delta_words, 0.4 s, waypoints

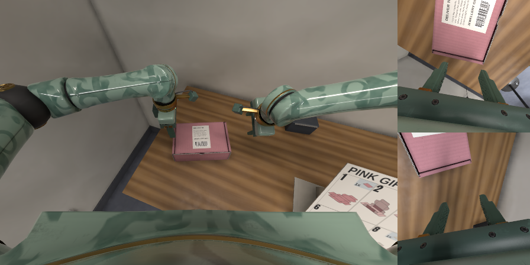R 188 440 322, -2 90 43, -4 -43 90, 60. L -97 458 319, 1 100 1, 5 1 -100, 60. Base. Head 0 57. Camera 1441, 0 84 54, 100 0 0

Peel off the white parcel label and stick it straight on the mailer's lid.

R right 0 L left 59 up 25 away 1 tipaway 0 B500500500 E501500
